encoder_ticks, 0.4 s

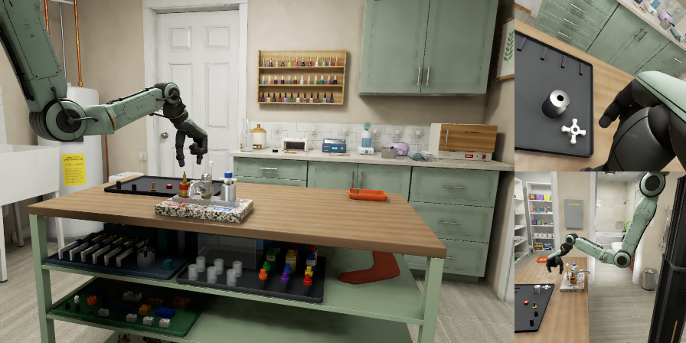R joints 9 10 101 -1 -74 0, 638 -71 971, -1 0 -100, 99 -17 -1, 40, tips 19 16 149, 19 97 150, 8 52 90, -13 49 80. Torso joints 796. Base. Camera -340 -804 1143, 89 42 -17, 43 -90 2
2151,2162,3193,2042,1205,2054,40,19,16,149,19,97,150,8,52,90,-13,49,80,796,0,0,2048

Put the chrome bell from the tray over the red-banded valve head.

2103,2274,2954,2060,1336,2028,40,19,16,149,19,97,150,8,52,90,-13,49,80,796,0,0,2048
